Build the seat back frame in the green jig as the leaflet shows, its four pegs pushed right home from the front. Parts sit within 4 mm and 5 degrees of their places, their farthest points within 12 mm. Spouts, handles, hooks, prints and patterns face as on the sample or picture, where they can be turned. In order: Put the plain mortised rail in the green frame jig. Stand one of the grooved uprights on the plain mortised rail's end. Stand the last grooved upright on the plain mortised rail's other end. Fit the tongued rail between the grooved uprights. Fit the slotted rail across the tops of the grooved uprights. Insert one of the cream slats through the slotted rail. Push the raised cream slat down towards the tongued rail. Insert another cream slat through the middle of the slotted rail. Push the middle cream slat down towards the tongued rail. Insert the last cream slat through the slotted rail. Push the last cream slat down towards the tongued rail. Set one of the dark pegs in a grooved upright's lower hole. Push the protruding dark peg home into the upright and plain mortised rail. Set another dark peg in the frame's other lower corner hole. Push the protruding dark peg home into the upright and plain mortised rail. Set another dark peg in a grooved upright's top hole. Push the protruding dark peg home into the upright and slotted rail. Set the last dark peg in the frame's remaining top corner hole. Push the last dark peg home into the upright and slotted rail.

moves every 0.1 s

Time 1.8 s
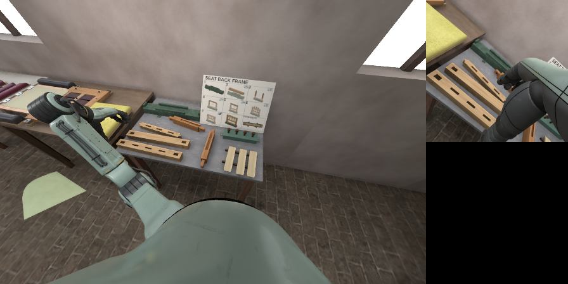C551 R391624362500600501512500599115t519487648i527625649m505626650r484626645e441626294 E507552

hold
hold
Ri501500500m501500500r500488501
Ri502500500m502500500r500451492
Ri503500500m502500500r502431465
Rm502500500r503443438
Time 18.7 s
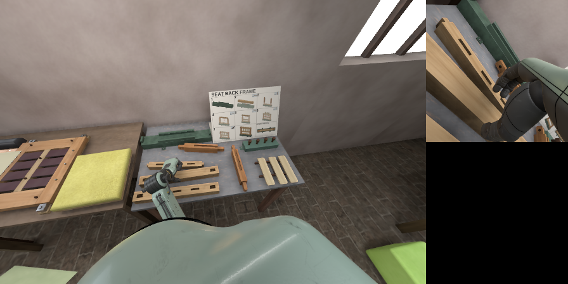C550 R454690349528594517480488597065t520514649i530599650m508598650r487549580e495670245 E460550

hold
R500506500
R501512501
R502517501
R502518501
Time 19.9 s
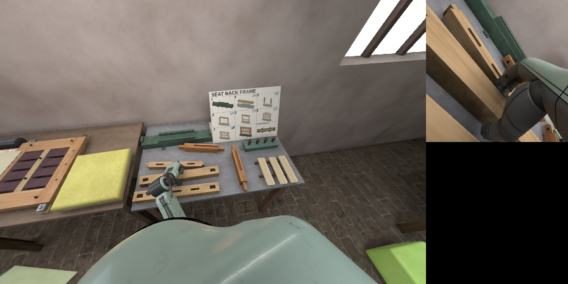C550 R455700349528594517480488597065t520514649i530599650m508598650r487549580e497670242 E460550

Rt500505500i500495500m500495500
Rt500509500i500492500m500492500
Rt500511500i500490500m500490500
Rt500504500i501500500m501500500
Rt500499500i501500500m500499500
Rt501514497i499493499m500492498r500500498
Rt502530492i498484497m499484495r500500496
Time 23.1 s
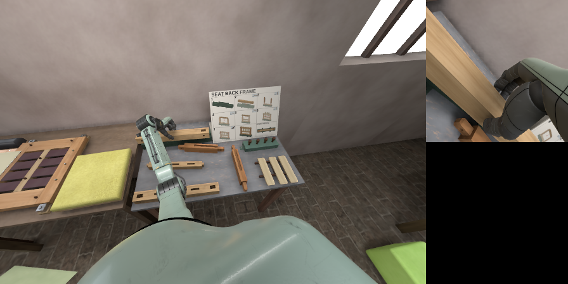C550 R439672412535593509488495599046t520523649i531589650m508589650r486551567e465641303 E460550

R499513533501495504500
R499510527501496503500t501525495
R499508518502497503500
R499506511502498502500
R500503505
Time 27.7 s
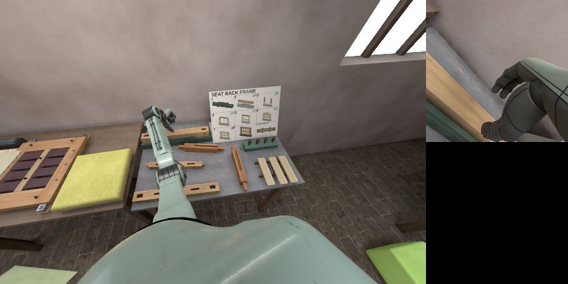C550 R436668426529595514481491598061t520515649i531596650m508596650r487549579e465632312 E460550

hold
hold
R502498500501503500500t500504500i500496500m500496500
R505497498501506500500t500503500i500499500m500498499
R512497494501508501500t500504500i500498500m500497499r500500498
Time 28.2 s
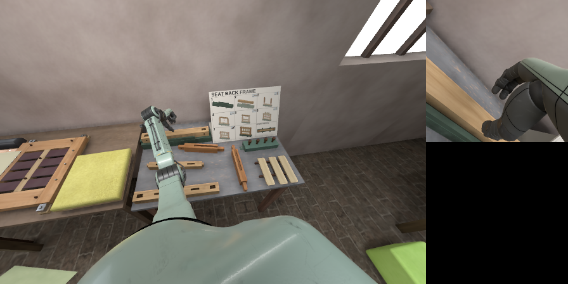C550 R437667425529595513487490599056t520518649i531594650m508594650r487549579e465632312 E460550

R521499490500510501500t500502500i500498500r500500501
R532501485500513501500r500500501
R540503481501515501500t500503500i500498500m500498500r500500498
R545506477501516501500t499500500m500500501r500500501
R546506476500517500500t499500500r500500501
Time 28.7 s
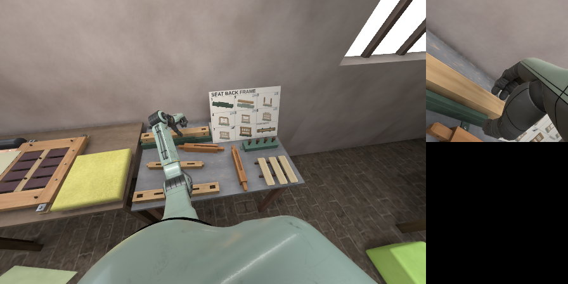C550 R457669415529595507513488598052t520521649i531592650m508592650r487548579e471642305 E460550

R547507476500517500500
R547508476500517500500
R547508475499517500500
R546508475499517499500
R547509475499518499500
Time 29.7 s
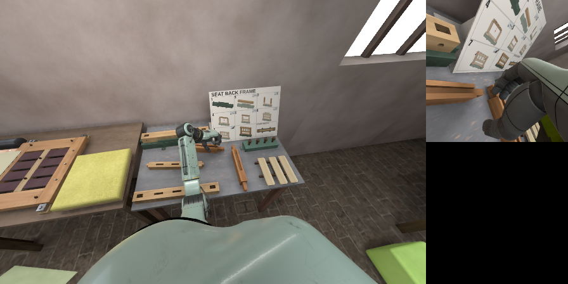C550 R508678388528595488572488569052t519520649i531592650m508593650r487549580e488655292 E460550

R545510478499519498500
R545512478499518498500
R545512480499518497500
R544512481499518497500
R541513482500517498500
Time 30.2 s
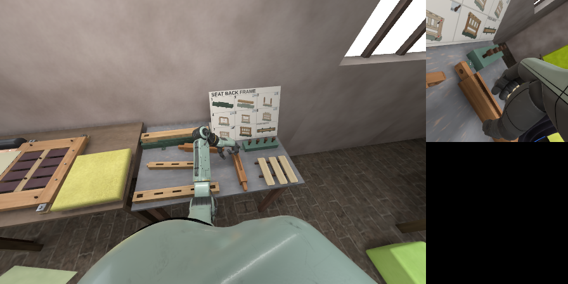C550 R533684376525594478590486540052t519520649i531592650m508593650r487549580e495657290 E460550

R537514484500516498500
R530513487500513498500
R522511491500510498500
R513509495500508499500
R506507497500505499500
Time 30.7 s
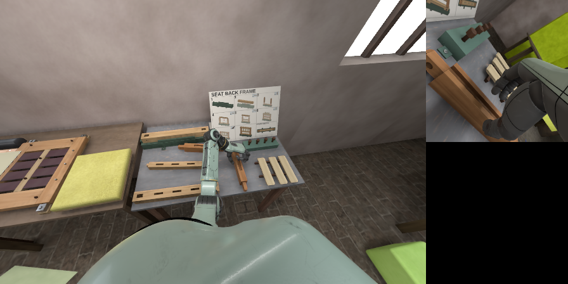C550 R545691371522594473597484521052t519520649i531592650m508593650r487549580e500656291 E460550

R503504499
hold
R500500500500500500500
hold
hold
R500506500
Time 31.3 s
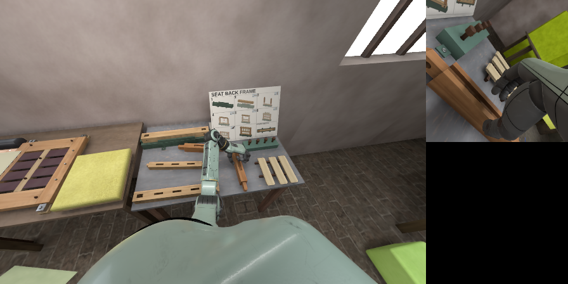C550 R546692371522594473597483520052t519520649i531592650m508593650r487549580e500656291 E460550

R500512500
R500517499
R500518499
R501517499
R501513499
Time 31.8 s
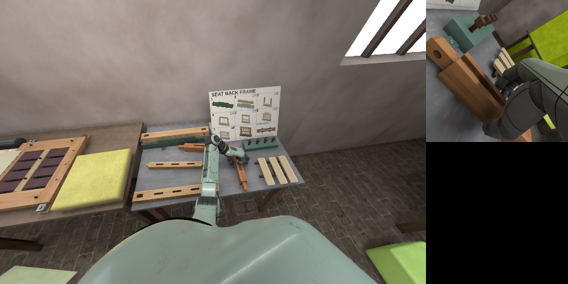C550 R546701370522594473597483520052t519520649i531592650m508593650r487549580e500657290 E460550

R500507499
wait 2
R500500500
Rt500502500i500498500m500497500
Rt500505500i500494500m500494500
Rt500508500i500491500m500491500
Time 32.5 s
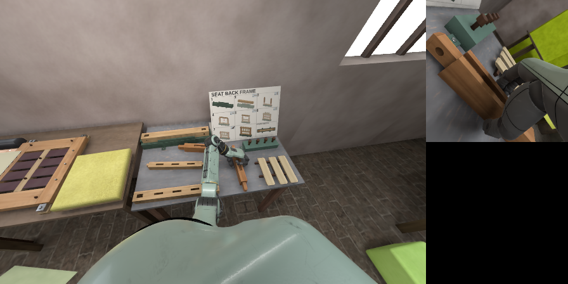C550 R546702370522594473597483520048t519522649i531589650m508589650r487549580e500657290 E460550

Rt500510500m500494500
Rt500505500i500494500m500494500
Rt500499500i499500500m500495500
Rt501513497i499492498m499492497r500500498
Rt503530491i498485496m499486494r500500496
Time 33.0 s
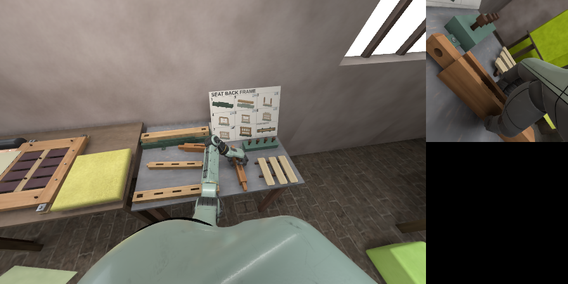C550 R546702370522594473597483520034t519528649i530582650m508582651r487549579e500657290 E460550

R500499500t504540485i498480494m499482492
R500494500r500500496
R500488500t504539486i498480494m499481493r500500497
R498483500501499502500t504536487i498481494m499482493r500500497
R496481501502497504500t503533489i498483495m499484494r500501497
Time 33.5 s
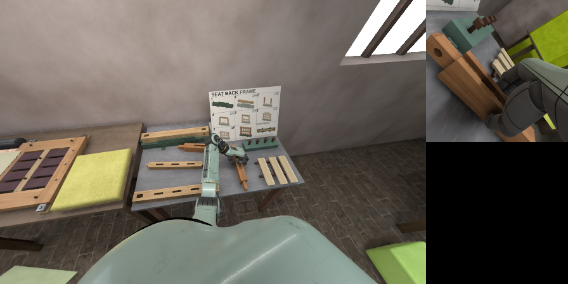C550 R546698370521594473597484521031t519530648i531581650m508581650r487549573e501657289 E460550

R490480503503494506500t503529491i498485496m499486495r500501497
R483478505505492508500t502525493i498487497m499488496r500501497
R474475508506491510500t502522494i499489497m500490496r500501497
R468473511506489511500t501521495m500490497
R463473513506488512500t501520495i499490498m500491497r500501498
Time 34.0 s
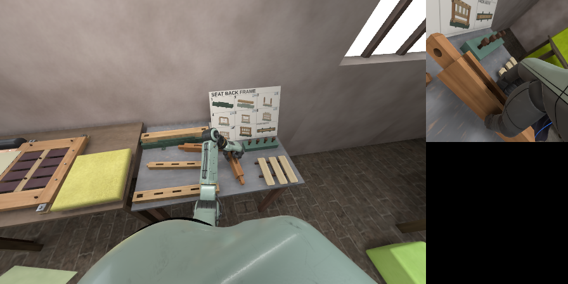C550 R534686374509598485594497535032t519529649i531581650m508581650r487550569e499658287 E460550

R460474514507488513500t502522495m499490497r500501499
R458475515507488513500t502523494i498490498
R458476516507488513500
R457477517507488514500
R455477517506488514500t502521494
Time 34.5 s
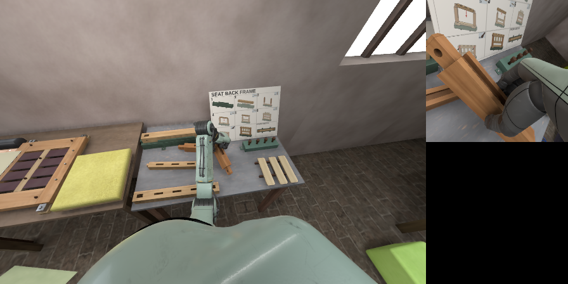C550 R510673383487599497582512556032t519529649i530581650m508581650r487551568e497657290 E460550

R455478517506488514500
R455479517507489514500
R454480517507489514500
R454480518507489515500t502522494i499489497m500489496
R454481518507489515500
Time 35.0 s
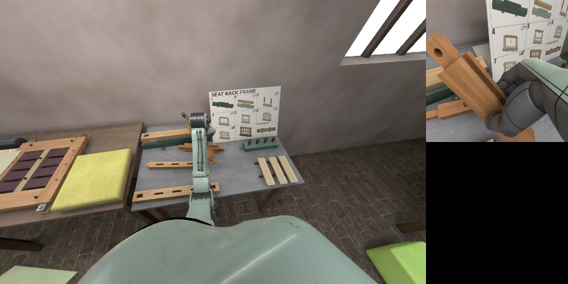C550 R484661392462593503563523574032t519530649i530581650m508581650r487551568e495653296 E460550

R454482517507490514500
R453482517508490514500
R452483517508490514500t502523494i499488497
R452484517507490514500
R452484518508491514500
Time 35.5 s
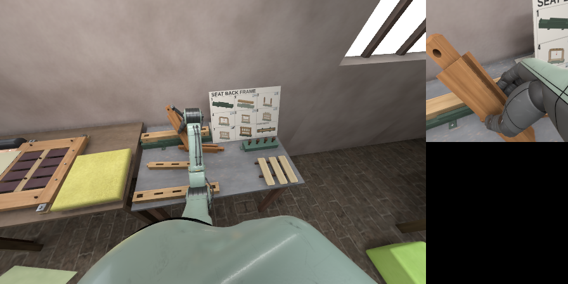C550 R457652401440580505540525588032t519530649i531581650m508581650r487551568e491650300 E460550

R453485517508491514500
R452485516508491514500
R451485516508492514500
R451486516508492514500
R450487516508492514500
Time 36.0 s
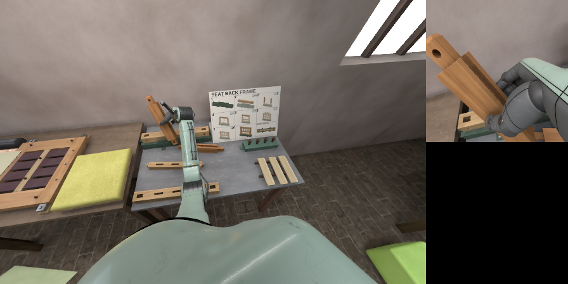C550 R430643410421562503518519596032t519530649i531581650m508581650r487551568e486647304 E460550

R450487515508493513500
R450489514509493513500
R450490513509493513500
R451495510508494512500
R455498508508495510500
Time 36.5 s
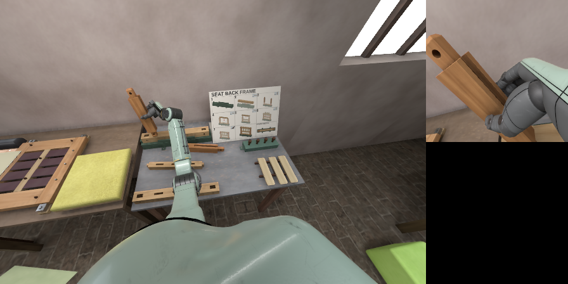C550 R402637417409542498500506600032t519529649i531581650m508581650r487551568e478641309 E460550

R466504506506496509500
R478507503505497507500
R490509502503498505500
R497507501502499503500
R501504501501500502500t503522494i499489497
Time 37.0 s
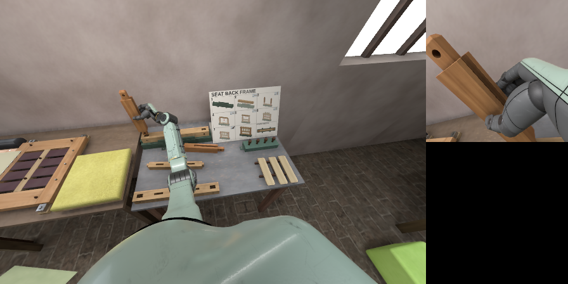C550 R390639418405532495494497600032t518529649i531581650m508581650r487551568e475638310 E460550

hold
hold
hold
R500501499500502500500t504523494
R500504499500503500500
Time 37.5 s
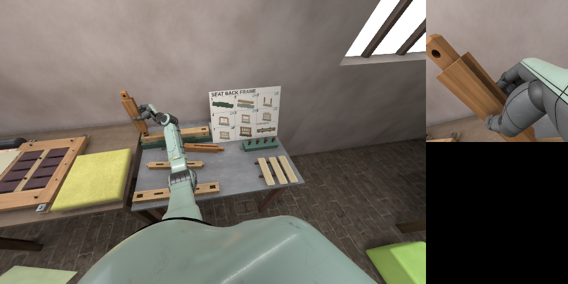C550 R391640418405531496495497600032t519529649i531581650m508581650r487551568e475639309 E460550

R500505499500503500500
R500505500499503500500
R500504500
R500503500500501500500
R500503500
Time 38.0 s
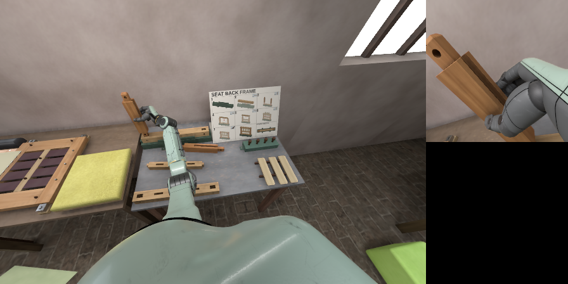C550 R391643418405531500499498600032t519529649i531581650m508581650r487551568e475641308 E460550

R500503500
R501503500
R501503500
hold
hold
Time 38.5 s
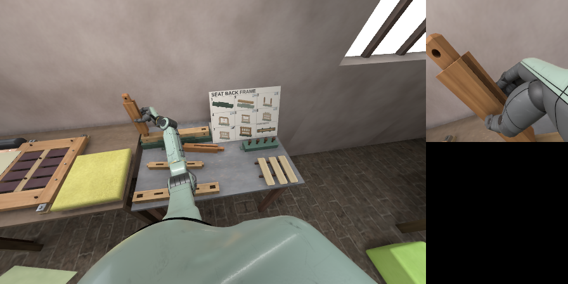C550 R391645419405531500499497600032t519529649i531581650m508581650r487551568e475641308 E460550

hold
R500506499
R500512499
R500517500
R500517500500499500500
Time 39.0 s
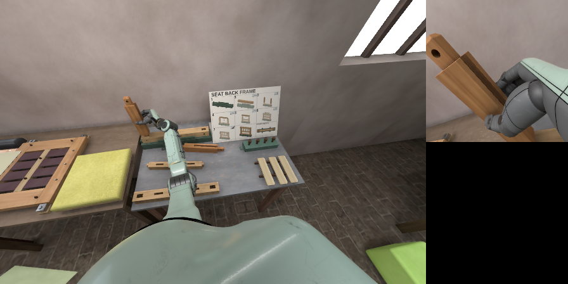C550 R391650419405531500499497600032t519529649i531581650m508581650r487551568e475641307 E460550

R500514500
R500510500
R500508500
R500507500
hold
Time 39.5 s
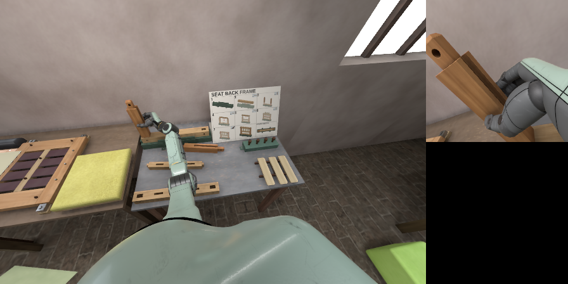C550 R391654419405531499498497600032t519529649i531581650m509581650r487551568e475641308 E460550

hold
R500502499t502518496i498492498m499492497
Rt501506499i499497499m500497499
Rt500499500i501500500m501500500
Ri501500500m500501500
R499502500t500499500i500501500
Rm499501500
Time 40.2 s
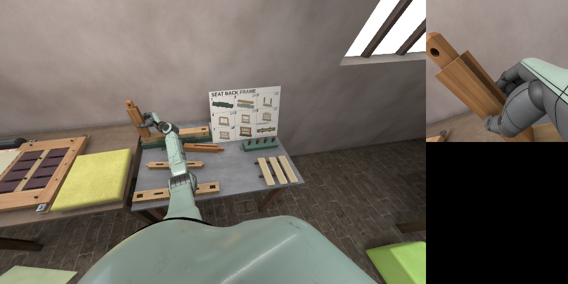C550 R391655418405531499498497600036t520527649i532582650m509583650r487551568e475641307 E460550

Rt500497500i499503500m500503500
Rt500494500i500507500m500507500r500499503
Ri500506500r500498507
Rt500498500m500503500r500497508
Rr500499507
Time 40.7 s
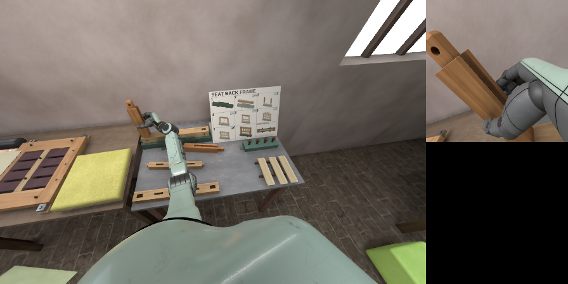C550 R391655418405531499498497600048t520522649i531589650m509590650r487549574e475641307 E460550

Rr500500505
R501499500r500500503
R505498501
R510497501r500500501
R514495502
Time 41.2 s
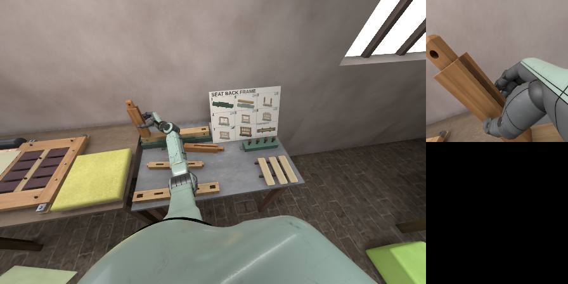C550 R393654419405531499499497600048t520522649i531590650m509590650r487548579e476642307 E460550

R516494502
R516495502
R514496502
hold
R502499500
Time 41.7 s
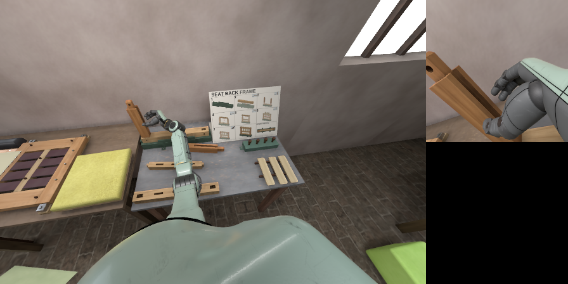C550 R400652420405531499498497600048t520522649i531590650m509590650r487549580e479642307 E460550

hold
hold
R506500501500501497500t500499500i499501500m500501500
R512501501501501495500t500498500i499502500m500502500
R520504500502501492500
R526508498503502490500
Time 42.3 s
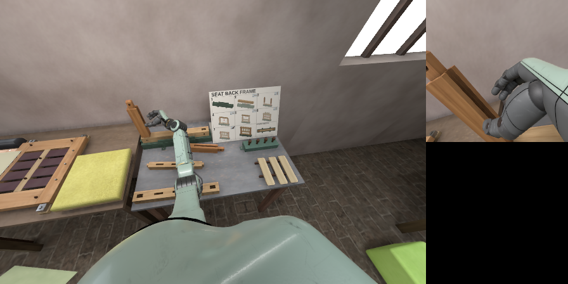C550 R405653420408538501500496600051t519521649i530591650m509591650r487549580e481644306 E460550

R534512496503503487500
R540516494503503485500
R543516492504503484500
R545517491504504483500
R546518490503504483500
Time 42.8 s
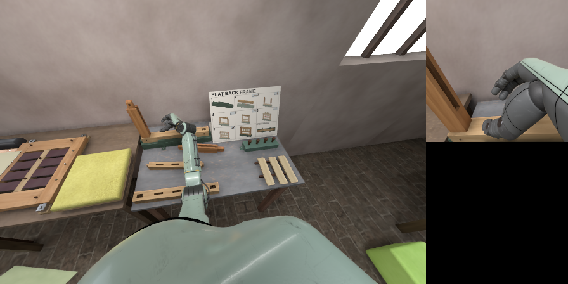C550 R428662417422562511504488599052t519521649i530591650m509592650r487549580e488651298 E460550

R546518489502504483500
R546518488502504483500
R546517488502503483500
R545517488501503483500
R545518487500504483500
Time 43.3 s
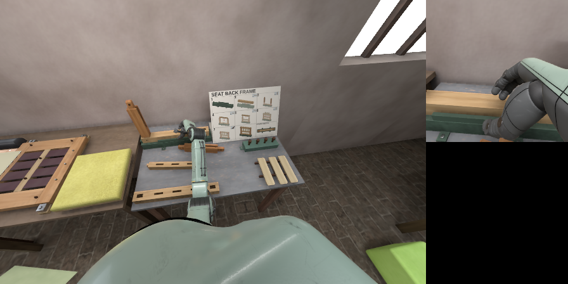C550 R454673411446582518507483598052t520521649i530591650m509592650r487549580e494657289 E460550

R545519487499504483500
R543519488499503484500
R540520489498502485500
R536520491498502487500
R529519494498502489500
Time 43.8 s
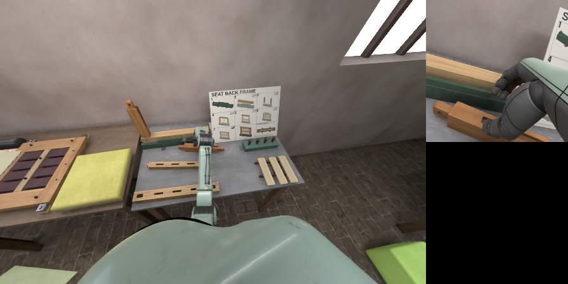C550 R478684405472594519508482598052t519521649i530591650m509592650r487549580e497661282 E460550

R522518495498502491500
R513516497499501493500
R506512499500501494500
R501506500
hold
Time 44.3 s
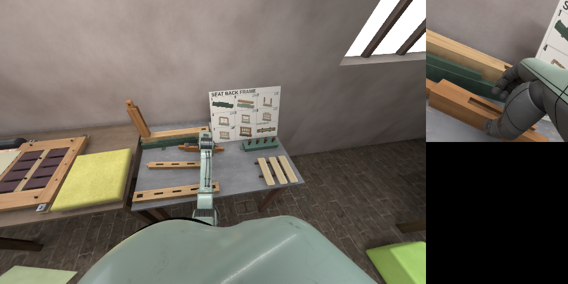C550 R486691404484597519508483598052t520521649i530591650m509592650r487549580e498662280 E460550

hold
R500500500
R500501500
R500507500
R500513501
R499516501
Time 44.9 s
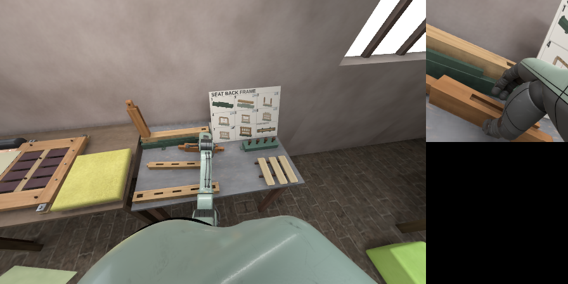C550 R485695404484597518508483598052t520521649i530591650m509592650r487549580e498662279 E460550

R499518501
R499517500
R499513500
R500507500
hold
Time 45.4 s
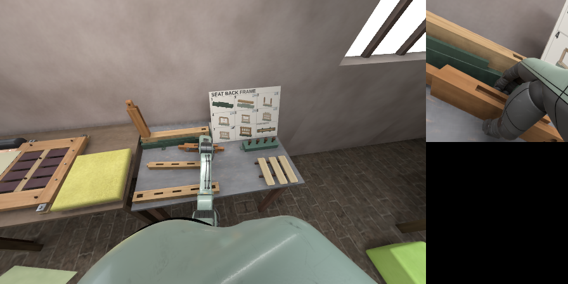C550 R485702404484597518508483598052t520521649i530591650m509592650r487549580e498662278 E460550

R500500500
hold
Rt500503500i500498500m500497500
Rt500506500i500494500m500494500
Rt500509500i500491500m500491500
Rt500510500i500495500
Rt500504500i500494500m500494500
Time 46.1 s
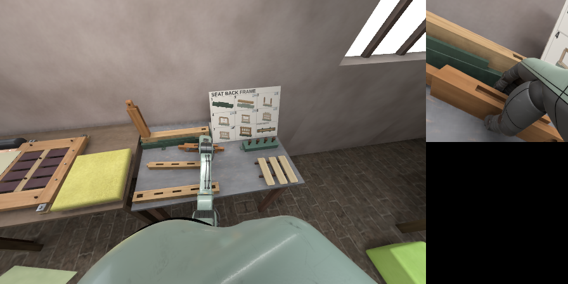C550 R485702404484597519508483598036t520529649i530584650m509584651r487549580e498662278 E460550

Rt500505499i500496499m499495498
Rt502521494i499488497m499488495r500500497
Rt503536487i498483494m499483492r500500496
R500499500t504537487i498482495m499483493
R500494500t504537487i498481495m499482493r500500497
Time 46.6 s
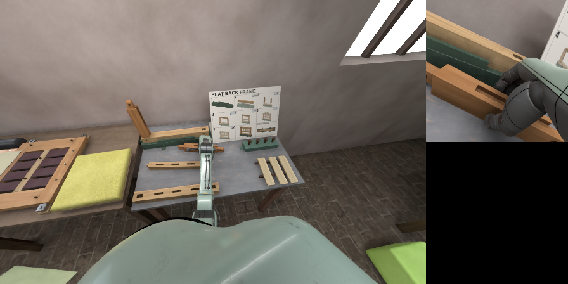C550 R485702404484597518508483598032t520530649i530582650m508581649r487549576e498662278 E460550

R500487500r500500497
R500482500500500497500t503534488i498483495m500483494r500500497
R499479499500499494500t503530490i499485496m500486495r500501497
R498472500500499490500t502526492i499487497m500488496r500501497
R498466500500499487500t502523493i499489497m499489496r500501497
